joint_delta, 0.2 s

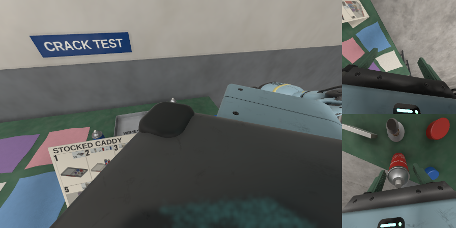R joints 98 139 -114 97 -93 65 -121, -38 -698 108, 0 -1 -100, 99 -17 0, 74. L joints 113 34 -76 69 94 -116 37, 525 273 463, 0 0 -100, 0 100 0, 110. Torso joints 514. Base. Head -63 41. Camera 55 -75 646, 34 -67 -66, -89 -45 0

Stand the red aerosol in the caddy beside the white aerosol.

R489493489496509480500500 L500501500502500500501500 B500500500 E501500
